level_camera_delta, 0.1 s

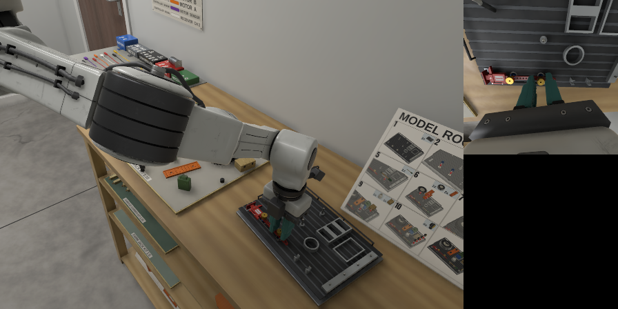R 133 594 500, 0 100 0, 71 0 -70, 22. Base. Camera 649, 2 60 80, 100 -3 0

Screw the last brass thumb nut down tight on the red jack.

R500500500500499500478 B500500500
